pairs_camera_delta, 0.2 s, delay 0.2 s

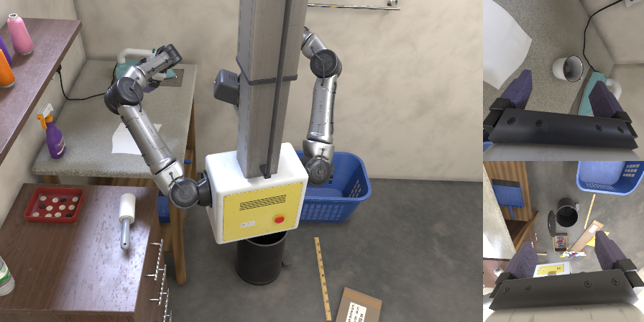R 79 -439 1763, -5 73 68, 96 -16 23, 94. L -402 -335 1770, -73 39 56, -32 -92 23, 94. Base. Camera 1996, 5 -73 -68

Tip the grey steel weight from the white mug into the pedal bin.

R: position x=+0 y=+0 z=+0 | L: position x=-21 y=+16 z=+27 rotation rx=-8.1 ry=+5.3 rz=+24.8 | base forward=+0 left=+0 turn_left=+0.0
